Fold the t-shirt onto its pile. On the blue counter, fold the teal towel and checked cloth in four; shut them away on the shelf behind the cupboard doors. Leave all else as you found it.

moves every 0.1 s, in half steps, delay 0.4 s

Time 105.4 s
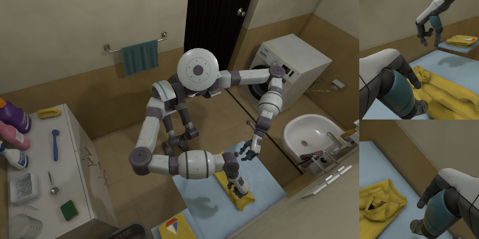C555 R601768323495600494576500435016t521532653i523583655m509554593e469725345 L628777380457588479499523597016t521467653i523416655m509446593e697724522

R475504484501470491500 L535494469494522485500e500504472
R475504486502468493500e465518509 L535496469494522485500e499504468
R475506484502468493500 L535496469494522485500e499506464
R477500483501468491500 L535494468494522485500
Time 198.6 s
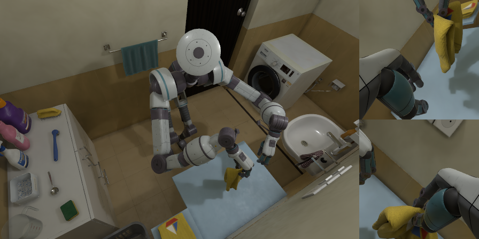C555 R607743344515598485568479430000t522544654i534563655m505564655e495772362 L648760372498600492520508598031t522468653i530416654m506416654e683766495

R471490479494470507500 L496502495495504504500
R468490478494468507500 L498502494495506504500
R466488477494468507500 L497504493493506503500
R466488477494468507500 L495502493493506503500
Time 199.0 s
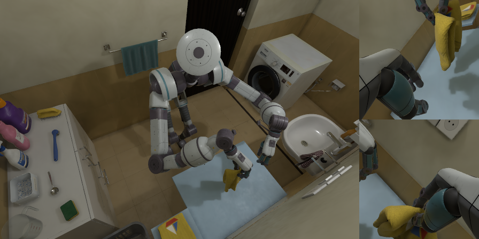C555 R604742342514598484575479438000t522544654i534563655m505564655e491771361 L648760372498599490521510597031t522468653i530416654m506416654e683766495

R468488478494466507500 L495502493494506502500
R466488477494466507500 L497502493495506504500
R466488477494468507500 L497504493495506504500
R466488477495468508500 L495504493495504504500
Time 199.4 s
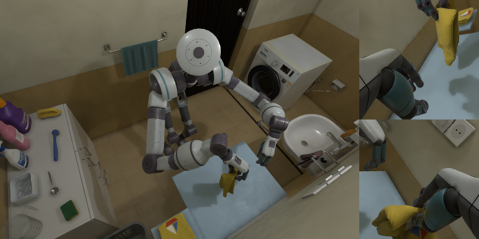C555 R597740337513597482588480457000t522544654i534563655m505564655e482768359 L647761370495599486525515596031t522468653i530416654m506416654e682768496

R468488478495466508500 L495502493494504502500
R466488479494466507500 L495502493493506503500
R466488479494468507500 L497502493493506503500
R466488479495468508500 L495502493494506502500
